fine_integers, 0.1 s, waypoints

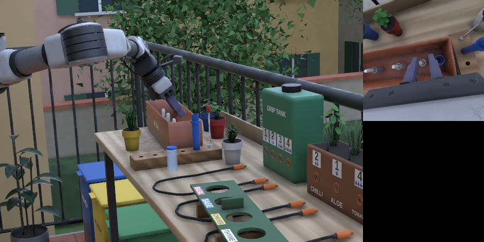R 774 60 116, 54 1 -84, 0 -100 0, 24. Base. Camera 341 -1628 467, 24 95 -21, 96 -26 -5
77393,6039,11567,-30094,-40,-8841,2392,0,0,0

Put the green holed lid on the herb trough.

76535,-980,15567,-30111,-39,-8769,2392,-27,14,-1
